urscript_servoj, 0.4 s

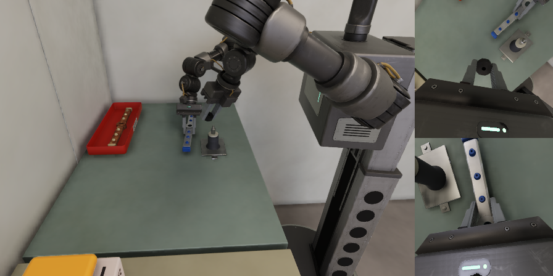R joints 87 31 -103 82 -53 19 -130, 581 -144 872, -5 49 -87, 100 9 0, 29. L joints 122 20 -104 133 -68 -6 153, 469 95 1074, 42 -17 -89, -71 -67 -20, 30. Torso joints 729. Base. Camera 383 857 1442, 10 -85 -51, -99 -12 1
servoj([1.5130, 0.5325, -1.8028, 1.4338, -0.9192, 0.3330, -2.2647]) # right
rq_move(187) # right
servoj([2.1373, 0.3534, -1.8141, 2.3151, -1.1792, -0.1095, 2.6776]) # left
rq_move(185) # left
set_torso([0.729])
set_base([0.000, 0.000, 0.0000])

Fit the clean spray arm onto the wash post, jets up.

servoj([1.6421, 0.5611, -1.7351, 1.5645, -1.0205, 0.3679, -2.1463]) # right
rq_move(254) # right
servoj([2.1375, 0.3535, -1.8141, 2.3163, -1.1793, -0.1101, 2.6787]) # left
rq_move(255) # left
set_base([0.000, 0.000, -0.0003])
